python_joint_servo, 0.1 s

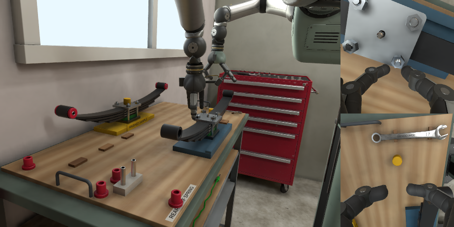R joints 117 54 -125 119 -72 7 -29, 458 -299 187, -1 -1 -100, -100 0 1, 23, tips 0 -21 128, 23 98 133, 0 20 131, -23 102 129. L joints 93 36 -109 119 -70 -4 96, 418 133 113, -4 -7 -100, -26 96 -5, 15, tips 0 15 144, 23 -88 140, 0 -18 147, -23 -88 139. Torso joints 808. Base. Camera 149 968 343, 39 -89 -26, -91 -41 5
right.servo_j([2.037, 0.948, -2.190, 2.073, -1.249, 0.120, -0.511])
right.gripper.move(0.023)
right.move_thumb(0.000, -0.021, 0.128)
right.move_index(0.023, 0.098, 0.133)
right.move_middle(0.000, 0.020, 0.131)
right.move_ring(-0.023, 0.102, 0.129)
left.servo_j([1.621, 0.635, -1.902, 2.085, -1.226, -0.065, 1.684])
left.gripper.move(0.015)
left.move_thumb(0.000, 0.015, 0.144)
left.move_index(0.023, -0.088, 0.140)
left.move_middle(0.000, -0.018, 0.147)
left.move_ring(-0.023, -0.088, 0.139)
torso.move(0.808)
base.move(0.000, 0.000, 0.000)

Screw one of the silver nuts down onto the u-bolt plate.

right.servo_j([2.038, 0.956, -2.191, 2.088, -1.249, 0.112, -0.504])
right.move_thumb(0.000, -0.022, 0.129)
right.move_index(0.023, 0.102, 0.129)
right.move_ring(-0.023, 0.102, 0.130)
left.servo_j([1.634, 0.632, -1.931, 2.113, -1.203, -0.061, 1.224])
left.gripper.move(0.000)
left.move_thumb(0.000, 0.014, 0.143)
left.move_index(0.023, -0.087, 0.141)
left.move_middle(0.000, -0.011, 0.145)
left.move_ring(-0.023, -0.087, 0.140)
torso.move(0.810)
